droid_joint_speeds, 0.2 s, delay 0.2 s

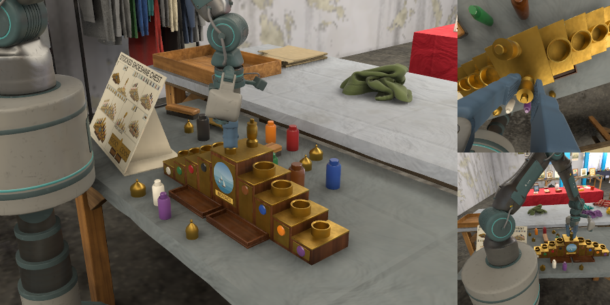R joints 41 42 107 0 31 165, 429 -352 903, 0 0 -100, -44 -90 0, 25. Torso joints 252. Base. Camera -51 -1373 1340, 39 84 -38, 90 -43 -3

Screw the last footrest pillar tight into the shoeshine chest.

[0.00, 0.00, -0.01, 0.00, 0.00, 0.00, 0.59, 0.000, 0.000, 0.000, 0.00]
